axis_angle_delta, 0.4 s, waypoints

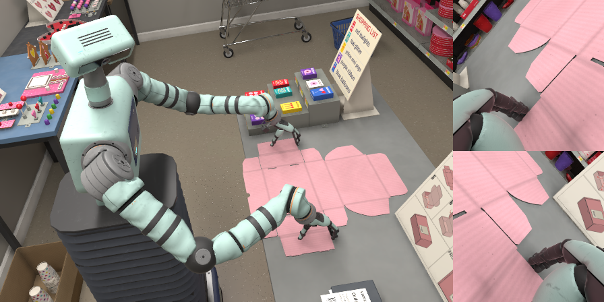R 585 -242 818, -12 0 -99, 99 -1 -12, 81, tips 13 -10 103, 18 89 104, 3 88 105. L 590 218 818, -12 1 -99, -99 1 12, 81, tips 13 11 103, 18 -89 104, 4 -88 105. Base. Camera 349 -1020 1832, 1 78 -63, 99 -11 -12

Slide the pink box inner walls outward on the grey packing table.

right position: -4.5 -0.4 -0.3; rotation: 0.13 0.99 -0.02 1.0; thumb: 0.0 0.0 0.0; index: 0.0 0.0 0.0; middle: 0.0 -0.4 0.1
left position: -4.6 -0.4 -0.4; rotation: -0.08 1.00 0.00 1.3; thumb: 0.0 0.0 0.0; index: 0.0 0.0 0.0; middle: 0.0 0.6 0.1
base: 0.0 0.0 0.0
